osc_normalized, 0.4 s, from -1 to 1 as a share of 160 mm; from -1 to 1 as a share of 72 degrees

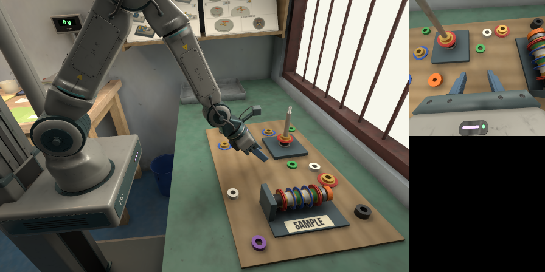R 607 66 76, 65 6 -76, 9 -100 0, 50. Base. Camera 414 -494 521, 1 84 -54, 100 -6 -7

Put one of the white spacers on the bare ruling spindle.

[-0.445, -0.391, -0.052, -0.005, -0.003, -0.090, 0.10, 0.000, 0.000, 0.000]
